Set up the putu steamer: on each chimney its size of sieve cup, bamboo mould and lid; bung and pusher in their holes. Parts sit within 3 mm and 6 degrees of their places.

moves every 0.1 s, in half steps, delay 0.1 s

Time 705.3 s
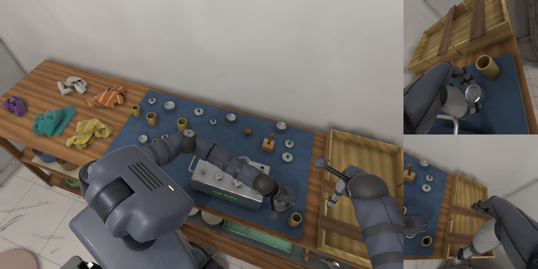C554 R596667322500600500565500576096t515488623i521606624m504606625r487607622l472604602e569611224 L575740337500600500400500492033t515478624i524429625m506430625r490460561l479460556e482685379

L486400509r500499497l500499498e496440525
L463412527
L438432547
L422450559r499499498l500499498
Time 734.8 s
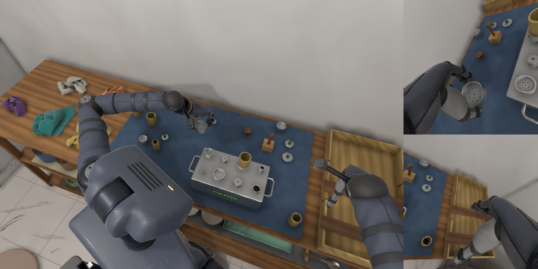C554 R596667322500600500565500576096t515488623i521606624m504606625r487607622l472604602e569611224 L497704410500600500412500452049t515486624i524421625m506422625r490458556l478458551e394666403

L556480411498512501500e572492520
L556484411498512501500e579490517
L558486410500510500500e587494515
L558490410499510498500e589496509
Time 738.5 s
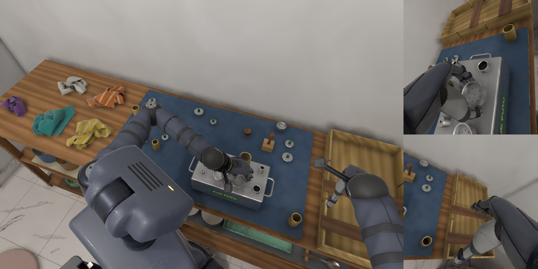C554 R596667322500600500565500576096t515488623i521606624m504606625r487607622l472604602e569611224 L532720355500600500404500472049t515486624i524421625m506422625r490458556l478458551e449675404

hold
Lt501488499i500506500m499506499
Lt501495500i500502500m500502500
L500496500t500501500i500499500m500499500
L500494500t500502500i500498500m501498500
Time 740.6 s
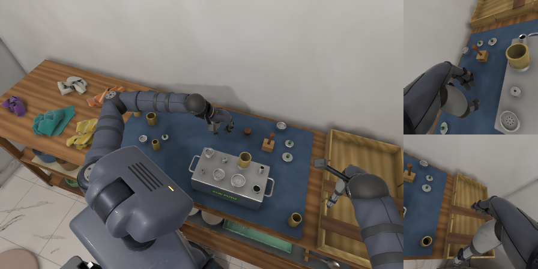C554 R596667322500600500565500576096t515488623i521606624m504606625r487607622l472604602e569612224 L516702403500600499408499461025t515472623i523432625m506432625r490460566l478461559e416666409

L469536593500492500500
L469536593500490500500
L469536593500490500500
L468538591500492500500
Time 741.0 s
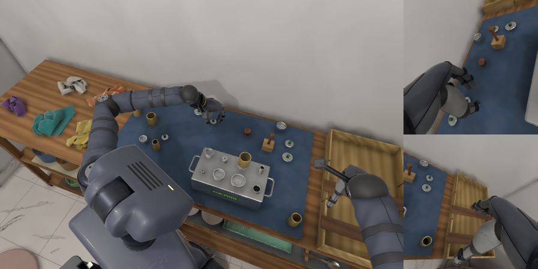C554 R596667322500600500565500576096t515488623i521606624m504606625r487607622l472604602e569611224 L509710424500600499411499455028t515475624i524432625m506432626r490460566l478461560e408668407

L468540591502492499500
L469542588502492499500
L471544588503492501500e502510499
L471546588500494500500e509510501
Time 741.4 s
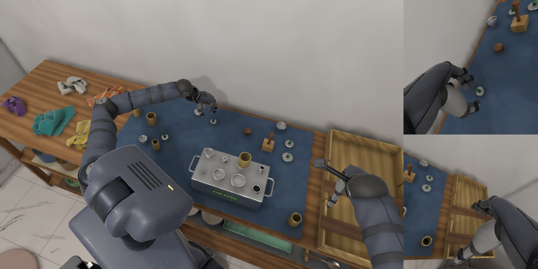C554 R596667322500600500565500576096t515488623i521606624m504606625r487607622l472604602e569611224 L502719444500600500413500450028t515475624i524432625m506432626r490460566l478461560e405671406

L471546588500494500500e516510503
L470548586502494499500
L473548581502494499500
L477548570
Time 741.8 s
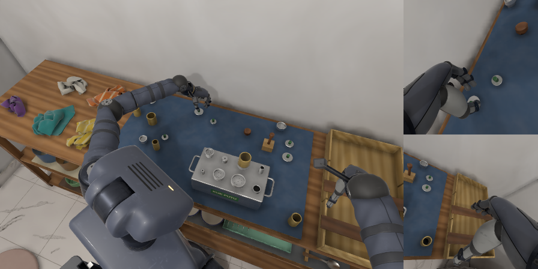C554 R596667322500600500565500576096t515488623i521606624m504606625r487607622l472604602e569611224 L495729463500600499416499446028t515475624i524432625m506432626r490460566l478461560e409674406

L482542554502496499500
L486538537
L493526522
L497518510
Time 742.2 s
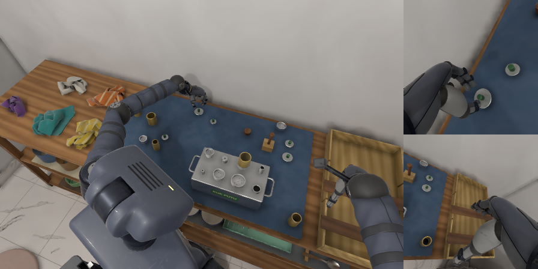C554 R596667322500600500565500576096t515488623i521606624m504606625r487607622l472604602e569611224 L492738474500600500417500444028t515475624i524432625m506432626r490460566l478461560e415679406

hold
hold
hold
L499508498
L501518497t500498500i500503500m500502499
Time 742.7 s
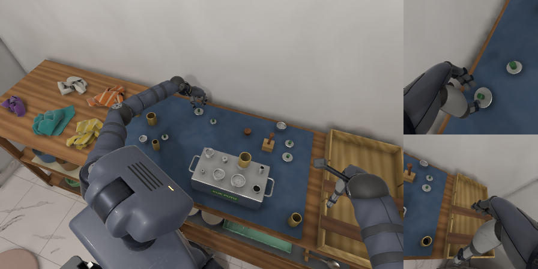C554 R596667322500600500565500576096t515488623i521606624m504606625r487607622l472604602e569611224 L492740474500600500417500444028t515475624i524432625m506432626r490460566l478461560e416680406

L501526497t500496500i500501500m500503499r500500499l500500499
L502528499t500497500i500502500m500504499r500500499l501500500
L500522500t500496500i500504500m500504500r499500500
L500514500t500496500m500504500r500500501
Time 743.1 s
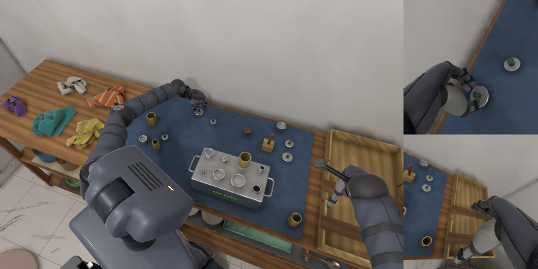C554 R596667322500600500565500576096t515488623i521606624m504606625r487607622l472604602e569611224 L492745474500600500417500444023t515472624i524433625m506435625r490460566l478461559e417682406

L500508500i500504500m500504500
L500504500t500497500i500504500m500504500
L500502500t500497500i500504500m500504500
L500502500t500497500i500504500m500504500
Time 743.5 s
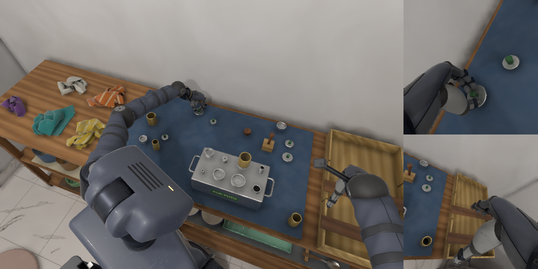C554 R596667322500600500565500576096t515488623i521606624m504606625r487607622l472604602e569611224 L492747474500600500417500444014t515468624i524438625m506440625r490460566l479461560e418683406

Lt500496500i500504500m500504500
Lt500501500i500504500m500502500
Li500505500m500499500
Lt500497499i500501499m500501499r500500499
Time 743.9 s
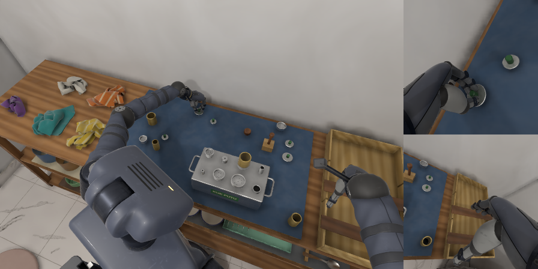C554 R596667322500600500565500576096t515488623i521606624m504606625r487607622l472604602e569611224 L492748474500600500417500444008t515466625i524443626m506443625r490460566l479461560e418683406

L500498500t500491498i499501499m500503499r500500498l500500498
L499486498t500492498i499499499r500500497l500500497
L502470495i499501499r500500497
L510456475t500493498i499503499m500504498r500500497l501500497
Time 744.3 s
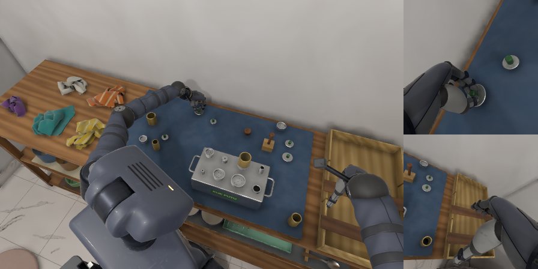C554 R596667322500600500565500576096t515488623i521606624m504606625r487607622l472604602e569611224 L492746474500600500417500444007t515465624i524443625m506442625r490460565l479461558e418683406

L522448451498502501500i499504499m499505498r500500497
L533442434500506500500t500493498r500500497l501499498e472468504
L539440421500508500500t501491498i500504499m499506498r500500497l500500498
L541442414498508501500t501490497i500505498l500500498
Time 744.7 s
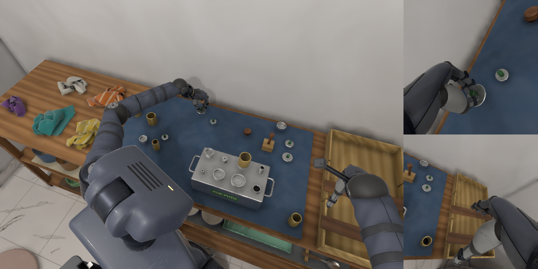C554 R596667322500600500565500576096t515488623i521606624m504606625r487607622l472604602e569611224 L496736465500600500416500446006t515464624i523443625m506443625r490460561l479461555e412678406

L542444414498508501500r500499497l500500498
L542444414498508501500t500490496i499505498m500506497l500499498
L542446414498508501500t500490497
L544448411500510500500e515480505
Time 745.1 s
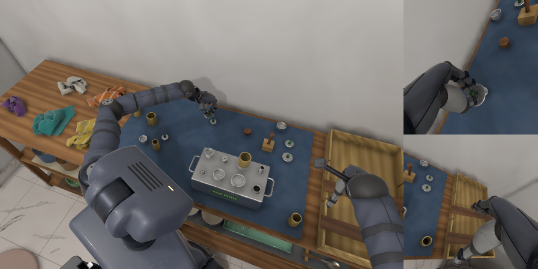C554 R596667322500600500565500576096t515488623i521606624m504606625r487607622l472604602e569612224 L506723446500600500413500451005t516464624i524444625m505444625r490459558l479460553e409673407

L544448411500510500500r499499499l500499499e519478506
L544450411498510501500e526484505
L545452409498510501500e534482506
L545454409500510500500r500499499l500499499
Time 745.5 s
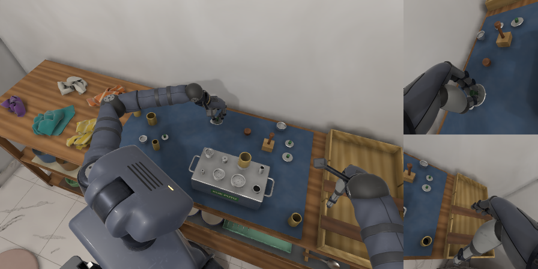C554 R596667322500600500565500576096t515488623i521606624m504606625r487607622l472604602e569611224 L515712427500600500410500457005t516464624i524444625m506444625r490459557l478459551e414669408

L545456409500510500500
L545458409498510501500
L544460407498510501500
L546464406500508500500
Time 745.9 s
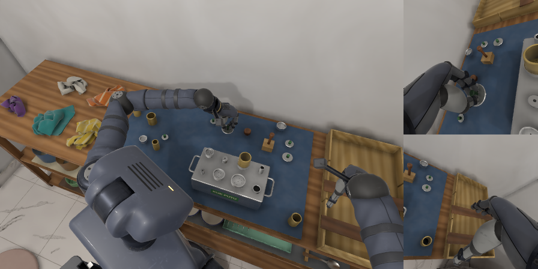C554 R596667322500600500565500576096t515488623i521606624m504606625r487607622l472604602e569611224 L525702406500600500407500464005t516464624i524444625m506444625r490458556l478458551e423666409

L548468405500508500500
L545478409500506500500e566480493
L539492417500506500500
L530510438
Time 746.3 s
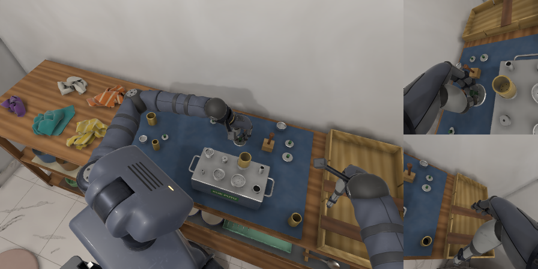C554 R596667322500600500565500576096t515488623i521606624m504606625r487607622l472604602e569611224 L535695386499600500405500469005t516464624i524444625m506444625r490458556l478458550e438662408

L519524459498502501500
L509526479
L502520493499502498500t499490497m500506497r500499500
L499510498
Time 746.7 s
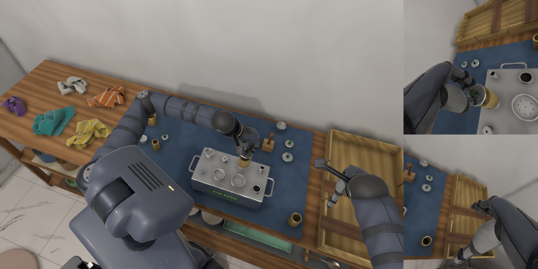C554 R596667322500600500565500576096t515488623i521606624m504606625r487607622l472604602e569611224 L540699376499600500404499471005t516464624i524444625m506444625r490458556l478458550e446663406

hold
L500500500
hold
hold
L497504499
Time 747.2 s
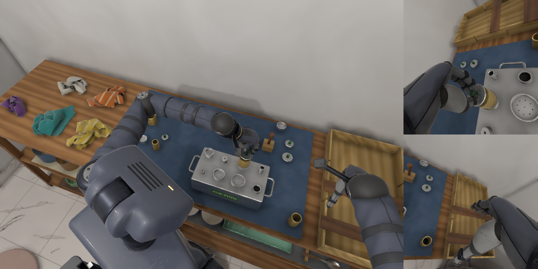C554 R596667322500600500565500576096t515488623i521606624m504606625r487607622l472604602e569611224 L540701376500600500404500472005t515464624i524444625m506444625r490457556l478458550e445664406

L495506498
L495508498
L497510499
L500510500
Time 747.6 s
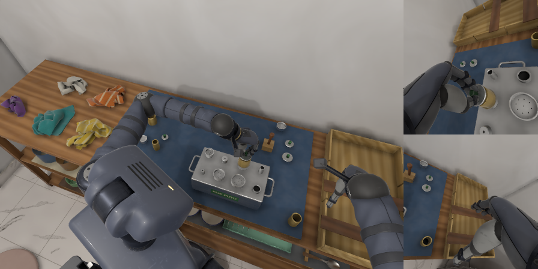C554 R596667322500600500565500576096t515488623i521606624m504606625r487607622l472604602e569611224 L539702375500600500404500472005t515464624i524444625m506444625r490457556l478458550e445665406

L500508500
L500508500
L500508500
hold
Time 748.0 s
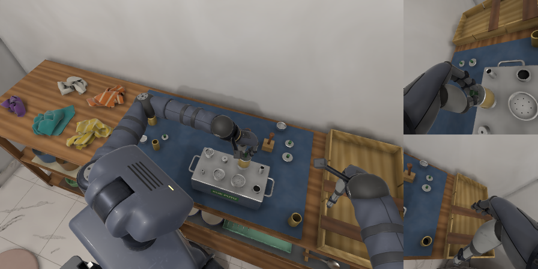C554 R596667322500600500565500576096t515488623i521606624m504606625r487607622l472604602e569611224 L539704375500600500404500472005t515464624i524444625m506444625r490457556l478458550e445666406

L500502500
hold
hold
L498500501t499492498i499503500m500505498
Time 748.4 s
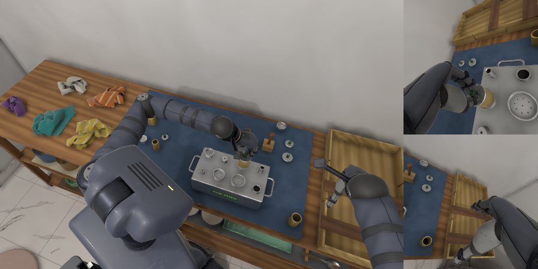C554 R596667322500600500565500576096t515488623i521606624m504606625r487607622l472604602e569611224 L539704375500600500404500472005t515464624i524444625m506444625r490457556l478458550e445667406

L500498500t500497499i500501500m500502499
Lt500501500i500499500m500499500
L500494500t500502500i500498500m500498500
L500482500t500503500i500496500m500497500
L497470503t500499500i500500499m500501500
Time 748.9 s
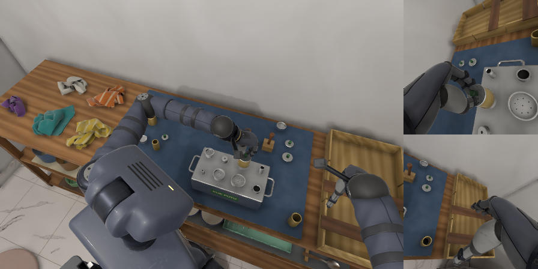C554 R596667322500600500565500576096t515488623i521606624m504606625r487607622l472604602e569611224 L539703375500600500404500472009t515466625i524442625m506442625r490457556l478458550e445666406

L480470514500498500500t500504500i500496500m500495500
L458476531500494500500t500512500i500487500m500487500r500500503l500501501
L435490548500492500500t500520500i500479501m500478500r500501504l501502505e426488515
Re500502500 L418504561500492500500t500521500i500478500m500479500r500502507l501503505
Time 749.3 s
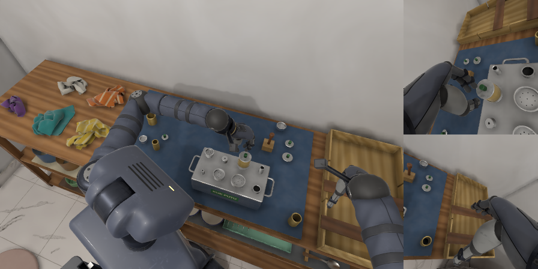C554 R597667322500600500565500576096t515488623i521606624m504606625r487607622l472604602e569611224 L533698380500600500405500469025t515473625i524433625m506433625r490457557l478459551e440664407

L411512565500490500500m500485500r500501504l501501506e395508505
L413516565500488500500r500500503e397510498
L414524562499486503500r500500502l500500503e401512492
L417520563501486502500r500500502e401510486
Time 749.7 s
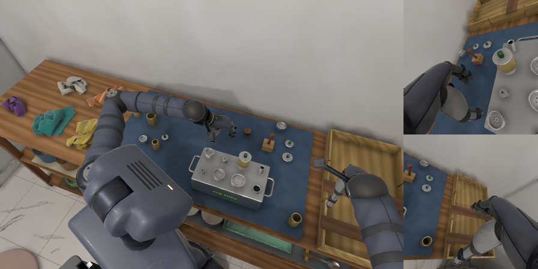C554 R596667322500600500565500576096t515488623i521606624m504606625r487607622l472604602e569611224 L514701394500600500408500461061t515491625i524415625m506415625r490458563l479460558e418664409

L415518564501484502500t500501500e407504479
L415520564500484500500r500501501l500500501e407498473
L414524562500484500500r500501501
L415524564500484500500
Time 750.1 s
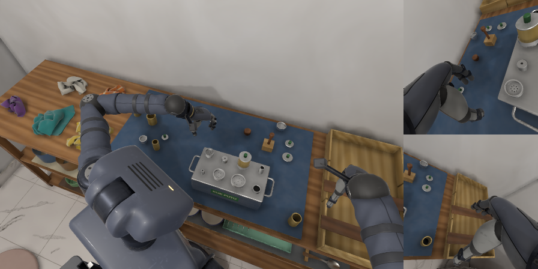C554 R596667322500600500565500576096t515488623i521606624m504606625r487607622l472604602e569612224 L495705408500600500413500451062t515492625i524415625m506414625r490459565l478461559e396665404

L415524564500484500500r500501501
L417524563500482500500
L417524563501482502500
L415526564501484502500
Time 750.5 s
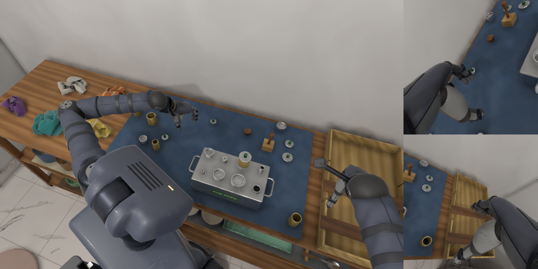C554 R596667322500600500565500576096t515488623i521606624m504606625r487607622l472604602e569611224 L477711422500600500420500440062t515492625i524415625m506414625r490460566l478461559e379664396

L415526564500484500500
L416528561500484500500
L416530561500486500500
L416530561500486500500
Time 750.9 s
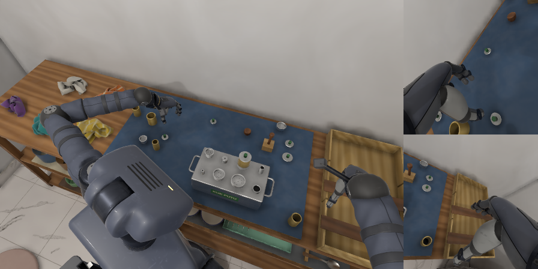C554 R596667322500600500565500576096t515488623i521606624m504606625r487607622l472604602e569611224 L458717436500600500428500431062t515492625i524415625m506414625r490460566l478461559e368662388

L419530562500486500500
L420534560501486502500
L425534556503490501500
L432534551502492499500
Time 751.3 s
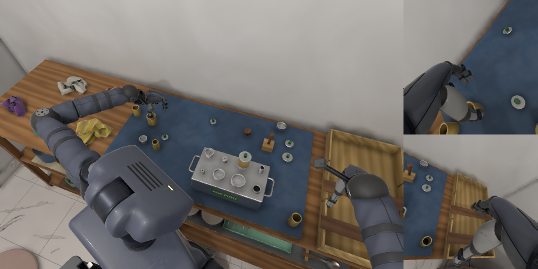C554 R596667322500600500565500576096t515488623i521606624m504606625r487607622l472604602e569611224 L440724449499600500435499424062t515492625i524415625m506414625r490460566l478461559e363660383

L444532540500492500500
L459530528
L478524517
L492516507502498499500
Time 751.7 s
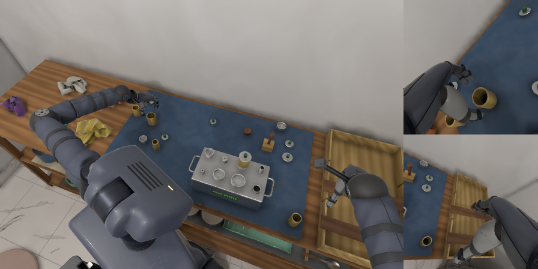C554 R596667322500600500565500576096t515488623i521606624m504606625r487607622l472604602e569611224 L429731457499600500438499421062t515492625i524415625m506414625r490460566l478461559e362660382

L498508501
hold
hold
hold
L502510499
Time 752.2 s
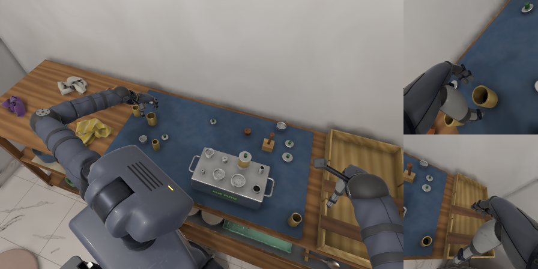C554 R596667322500600500565500576096t515488623i521606624m504606625r487607622l472604602e569611224 L429732458500600500439500421062t515492625i524415625m506414625r490460566l478461559e363660382

L504522499t500497500i499502500m501503500
L506532498t500496500i499503500m500502500
L504536500t500498500i500504500m500503500
L502528499t500496500i500505500m500505500
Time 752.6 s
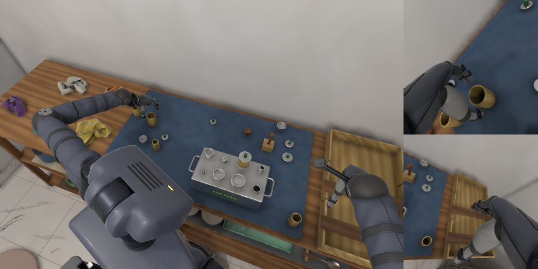C554 R596667322500600500565500576096t515488623i521606624m504606625r487607622l472604602e569611224 L430737457500600500439500421059t515490625i524416625m506416625r490460566l478461559e364661383

L500518500t500496500i500505500
L500510500i500505500m500505500
L500506500t500496500i500505500m500505500
L500504500t500496500i500504500m500505500
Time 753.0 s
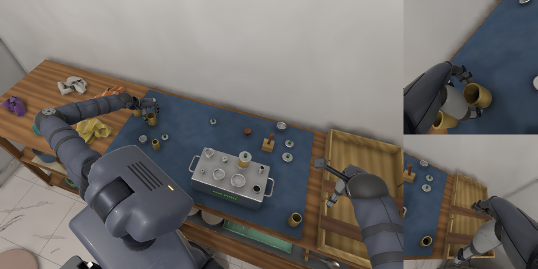C554 R596667322500600500565500576096t515488623i521606624m504606625r487607622l472604602e569611224 L430741457500600500439500421049t515486625i524422625m506421625r490460566l478461559e365663384

Lt499496500i500504500m500505500
L500502500t499501500i500504500m500505500
Lt500498499i500501500m500501499
Lt501491499i500502500m500503499r500499499l501500499
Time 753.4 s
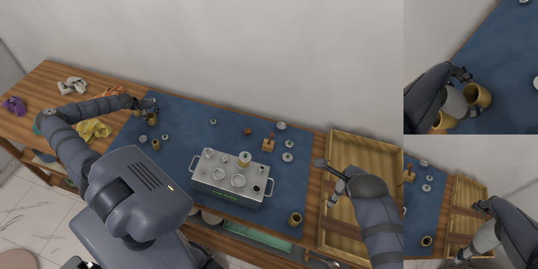C554 R596667322500600500565500576096t515488623i521606624m504606625r487607622l472604602e569611224 L430742457500600501439500421044t515485625i524426625m506426626r490460566l478461559e365663384

Lt501484497i499503499m500504498r500500497l501500497
L499498498t501484498i499505499m500506499
L500484500t501484498i499507499m500508499r500500497
L504468499t501486498i499508499m500508498r500500497l501500498
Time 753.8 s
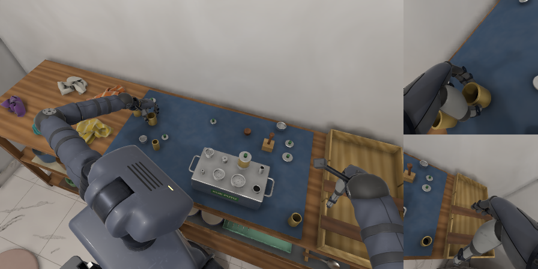C554 R596667322500600500565500576096t515488623i521606624m504606625r487607622l472604602e569611224 L430742457500600500439500421042t515482624i524426625m506426625r490460564l479461557e365663384

L516454485500504500500m500509498r500500497l501499498
L529444470500508500500r500500497l500499498
L546440453500510500500m500508498r500500497l500500498
L561442441498512501500l500500498
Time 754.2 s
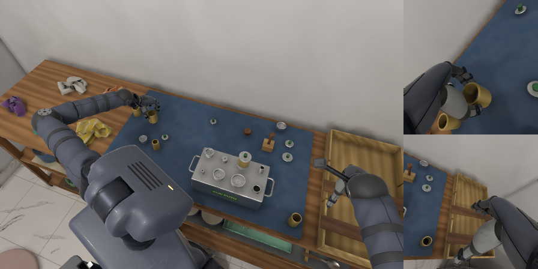C554 R596667322500600500565500576096t515488623i521606624m504606625r487607622l472604602e569611224 L433733454500600501437500423041t515482624i524426625m506426626r490460560l479460555e363661382

L567448434498514501500r500499498l500499498
L568454432500514500500
L571458428500516500500
L573462428497518499500r499499499l500499499
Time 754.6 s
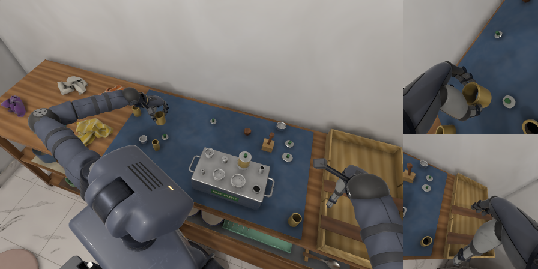C554 R596667322500600500565500576096t515488623i521606624m504606625r487607622l472604602e569611224 L447721440499600501429500429041t515482624i524426625m506426626r491459558l479459552e362660382

L573464428497518499500
L573466428500518500500
L573468428500520500500r500499499l500500499e533508532
Re500494500 L573468428498522501500e541504536
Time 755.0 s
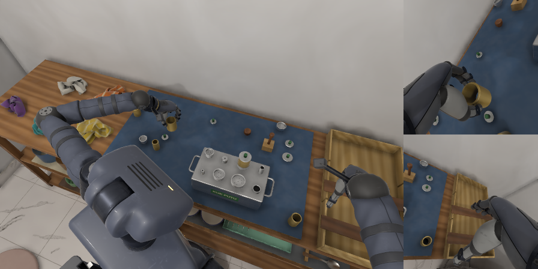C554 R596667322500600500565500576096t515488623i521606624m504606625r487607622l472604602e569611224 L463713424500600501421500439041t515482624i524426625m506426626r490459557l478458552e367662386

L573470428498522501500e550508541
L574472425499520498500e556508541
L574474425499520498500
L574476425500520500500
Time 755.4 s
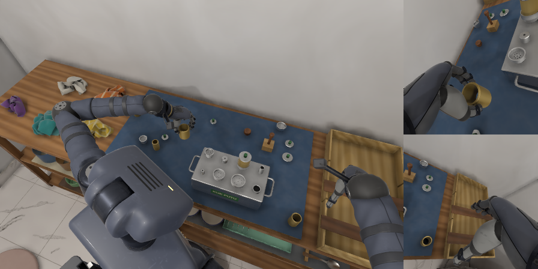C554 R596667322500600500565500576096t515488623i521606624m504606625r487607622l472604602e569611224 L479707408500600500412500453041t515482624i524426625m506426626r490458556l478458551e377663395

L574478425498520501500
L576478424498520501500
L576480424499520498500e594498533
L576482424499520498500e598494527
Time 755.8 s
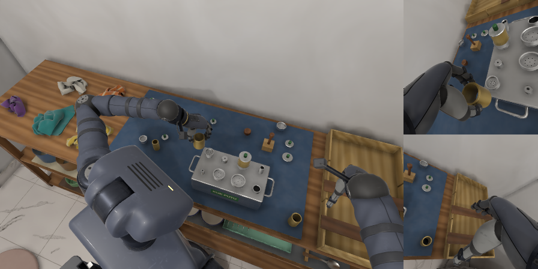C554 R596667322500600500565500576096t515488623i521606624m504606625r487607622l472604602e569611224 L496702392499600500406499467041t515482624i524426625m506426626r490458556l478458551e396665404

L576484424500518500500e605492523
L576488423500518500500
L576492424499516498500
L574498425499514498500
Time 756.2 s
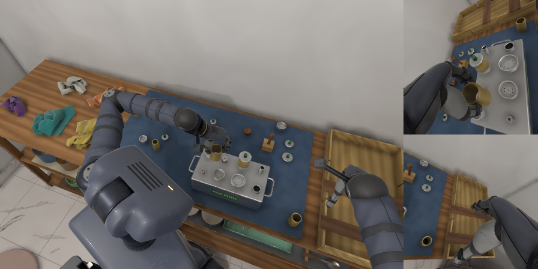C554 R596667322500600500565500576096t515488623i521606624m504606625r487607622l472604602e569611224 L513698375499600500402499481041t515482624i524426625m506426626r490458556l478458551e419663409

L570506429500512500500
L562514436500510500500
L546524453500508500500
L531532469499506498500
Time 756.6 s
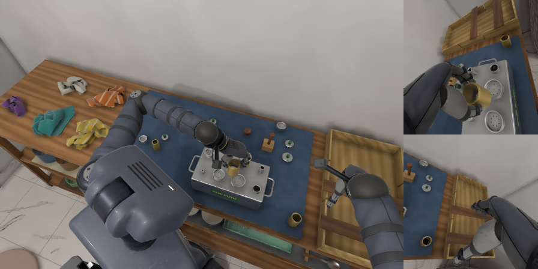C554 R596667322500600500565500576096t515488623i521606624m504606625r487607622l472604602e569611224 L528699359499600500401499490041t515482624i524426625m506426626r490458556l478458551e441664407

L513528484
L502520495
hold
L500502500
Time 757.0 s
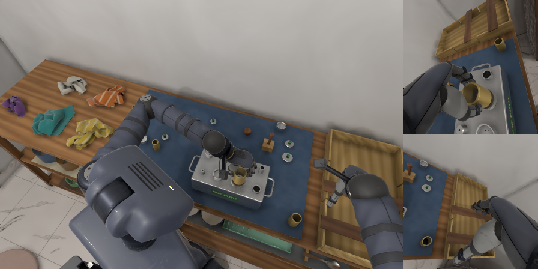C554 R596667322500600500565500576096t515488623i521606624m504606625r487607622l472604602e569611224 L532705355500600499400500493041t515482624i524426625m506426626r490458556l478458551e447668405

hold
hold
hold
L498504501
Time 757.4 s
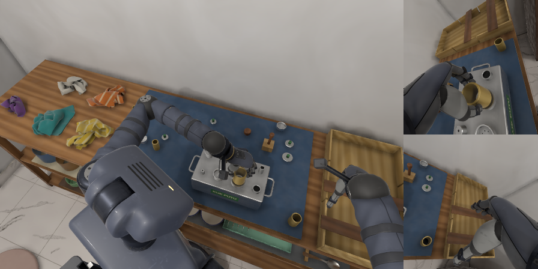C554 R596667322500600500565500576096t515488623i521606624m504606625r487607622l472604602e569611224 L532706355500600499400500493041t515482624i524426625m506426626r490458556l478458551e446668405

L498508501e498496501
L500510500
L500510500
L500510500
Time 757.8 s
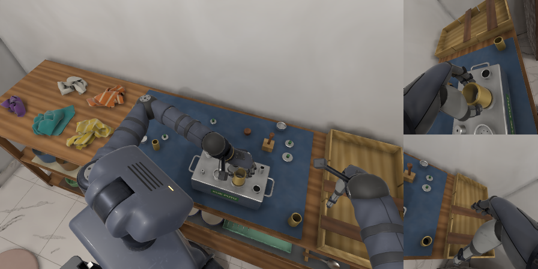C554 R596667322500600500565500576096t515488623i521606624m504606625r487607622l472604602e569611224 L532707355500600499400500493041t515482624i524426625m506426626r490458556l478458551e446668405

L500512500
L500512500
L500510500
L500510500
